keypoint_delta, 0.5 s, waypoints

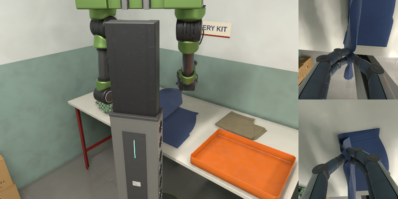R 241 716 1689, 0 100 0, 74 1 -67, 0, tips 0 -8 145, 12 3 147, -12 4 147. L -17 615 1407, 0 100 0, 74 0 -67, 0, tips 0 7 145, 12 -4 147, -12 -5 147. Base. Camera 1704, -1 43 90, 100 2 0

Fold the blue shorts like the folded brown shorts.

R500499501t500528483i500477487m500477487 L499500501504500496497500502t500473483i500523486m500523487 B500500500
